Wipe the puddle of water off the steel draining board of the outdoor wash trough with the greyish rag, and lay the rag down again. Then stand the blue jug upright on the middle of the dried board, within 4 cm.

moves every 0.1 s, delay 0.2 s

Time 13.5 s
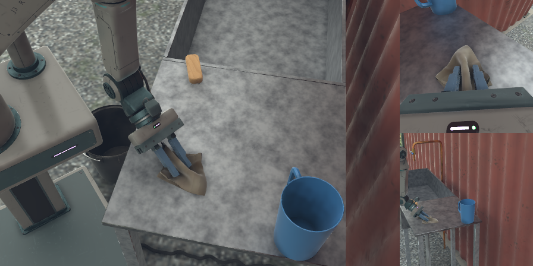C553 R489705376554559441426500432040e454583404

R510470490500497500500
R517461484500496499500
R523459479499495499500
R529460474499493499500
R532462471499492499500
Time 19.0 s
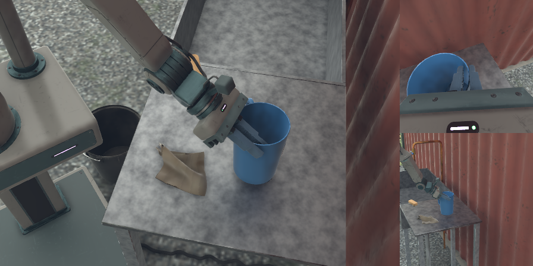C553 R527671368575556464454503411011e436565382

R488510525
R494513511
R499511503
R500506500
hold
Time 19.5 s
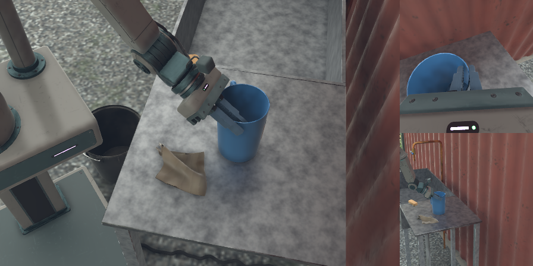C553 R520675382574556464454504411010e436565389

hold
hold
R500500500500500500540
R500500500500500500540
R500500500500500500540
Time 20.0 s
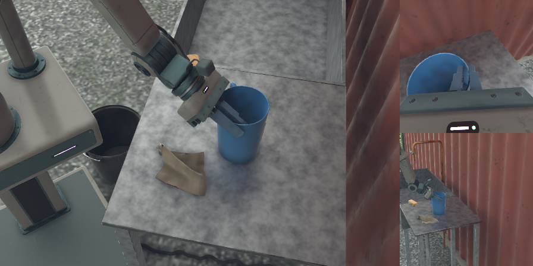C553 R520676382575556464454504411010e438566389

R500500500500500500524
hold
hold
R498492501
R495478502
